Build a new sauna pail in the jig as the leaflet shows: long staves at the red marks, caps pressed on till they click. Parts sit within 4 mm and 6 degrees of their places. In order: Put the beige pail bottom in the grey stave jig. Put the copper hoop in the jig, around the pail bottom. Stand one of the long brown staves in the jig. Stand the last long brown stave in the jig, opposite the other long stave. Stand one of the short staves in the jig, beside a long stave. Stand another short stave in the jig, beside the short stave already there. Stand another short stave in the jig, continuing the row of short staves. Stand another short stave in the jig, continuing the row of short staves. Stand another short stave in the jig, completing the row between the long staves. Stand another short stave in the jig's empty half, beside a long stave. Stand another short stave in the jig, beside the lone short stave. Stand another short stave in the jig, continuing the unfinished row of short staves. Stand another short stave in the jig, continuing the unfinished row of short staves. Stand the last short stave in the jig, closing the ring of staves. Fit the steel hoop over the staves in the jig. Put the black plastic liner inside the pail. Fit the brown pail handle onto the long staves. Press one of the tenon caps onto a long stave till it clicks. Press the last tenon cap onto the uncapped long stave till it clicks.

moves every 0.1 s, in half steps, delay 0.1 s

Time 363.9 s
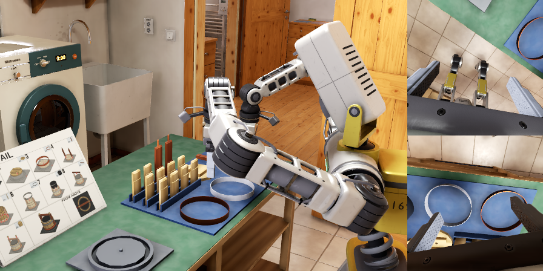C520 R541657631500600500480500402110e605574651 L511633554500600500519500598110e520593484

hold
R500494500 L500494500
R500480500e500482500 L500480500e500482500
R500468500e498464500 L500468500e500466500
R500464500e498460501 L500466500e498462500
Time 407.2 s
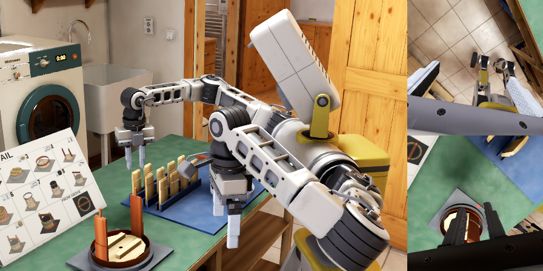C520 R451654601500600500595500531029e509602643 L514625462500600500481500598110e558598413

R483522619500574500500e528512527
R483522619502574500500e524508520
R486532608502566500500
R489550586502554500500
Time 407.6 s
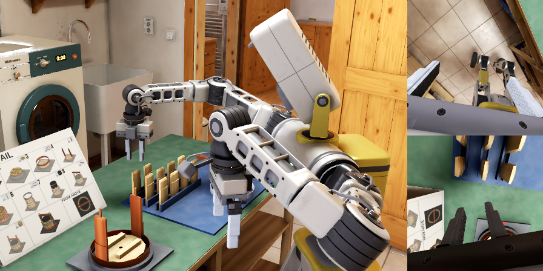C520 R447658627500600500597500475032e516605649 L514625462500600500481500598110e559598413

R492560558502536500503
R495554528500518500500
R498536510500506500500
R500516502
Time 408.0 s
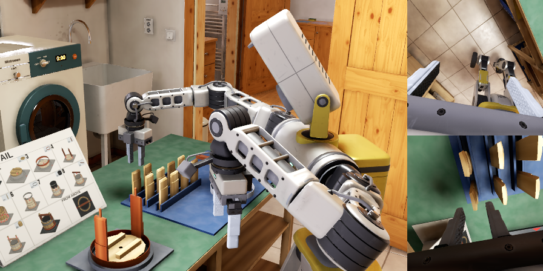C520 R445670640501600500586499449035e516609650 L514625462500600500481500598110e558598413

hold
hold
hold
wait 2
R500522500
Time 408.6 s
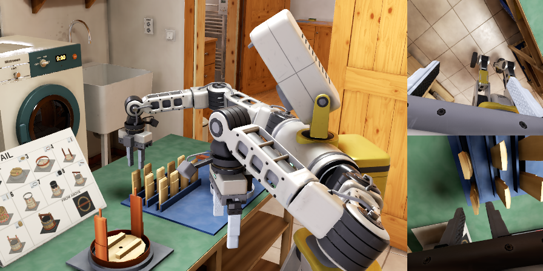C520 R445672640500600500586500448035e516609650 L514625462500600500481500598110e558598413

R498544500
R498552500
R499546498
R500528500
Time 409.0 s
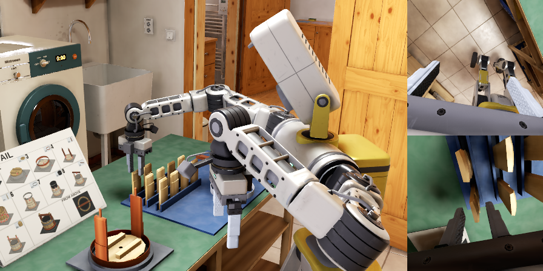C520 R445678640500600500586500448035e515612650 L514625462500600500481500598110e558598413

R500510500500500500465
hold
hold
hold
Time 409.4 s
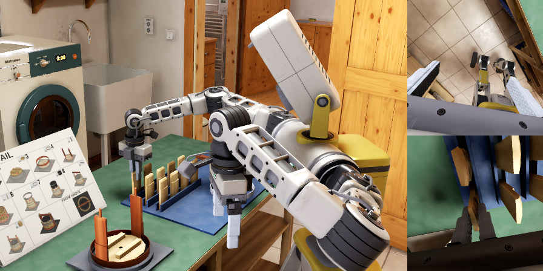C520 R445683640501600500586500448009e515613650 L514625462500600500481500598110e558598413

R500496500
R500478500
R500456500
R499436496500494500500
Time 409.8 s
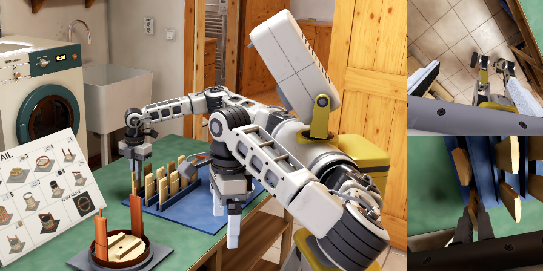C520 R445681640500600500586500448009e515612650 L513625462500600500481500598110e558598413

R497428487500484500500
R493448461500454500500e488476489
R487478435500422500500
R482494422500406500500
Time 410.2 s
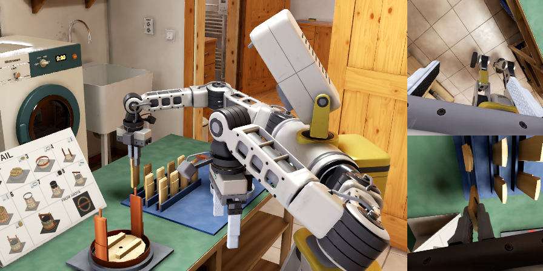C520 R444668636500600500593500463009e515608649 L514625462500600500481500598110e558598413

R482496420500402500500
R484496420500402500500
R483496418500402500500
R483498418500402500500
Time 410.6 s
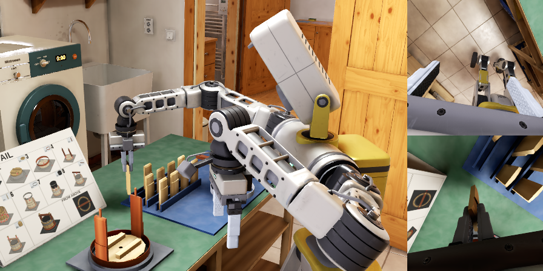C520 R441666619500600500594500534009e508607643 L514625462500600500481500598110e558598413

R482496420500402500500e465492459
R482496420500400500500e469492458
R483496418498400500500e466496453
R483496418498402500500
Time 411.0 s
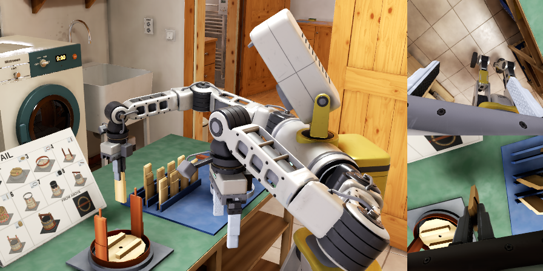C520 R437666604500600501554499584009e501606634 L513625462500600500481500598110e558598413

R482494420500402502500
R482496420500400502500
R482496420500400500500
R483496418500402500500
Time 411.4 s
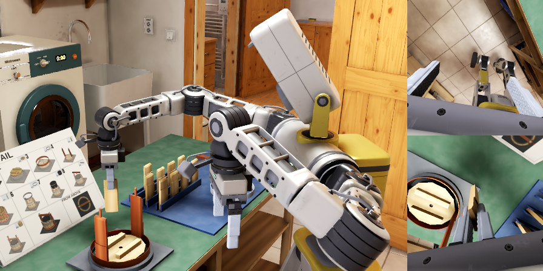C520 R433665584500600500473500596009e494606623 L514625462500600500481500598110e558598413

R483496418500402500500
R482496420500400500500
R482496420500400500500
R483496418500400502500
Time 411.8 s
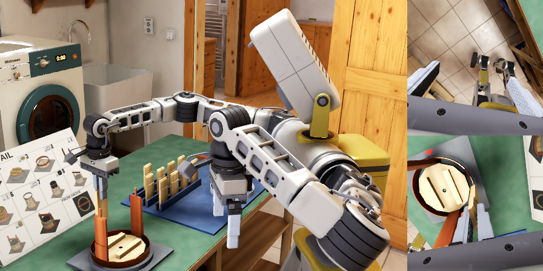C520 R429664566500600500415500553009e488607607 L514625462500600500481500598110e559598413

R483496418500402502500
R484496422500404500500
R484500428500412500500
R489518450500438500500
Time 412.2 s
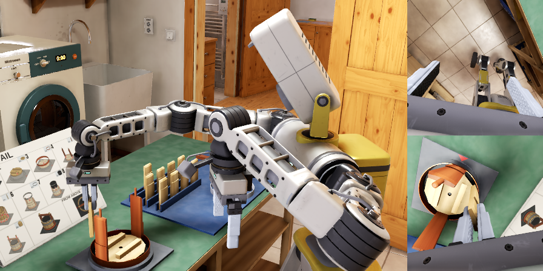C520 R426663548500600500402500482009e486609588 L514625462500600500481500598110e558598413

R494532474500466502500
R496524491500486502500
hold
R500500500500498500500
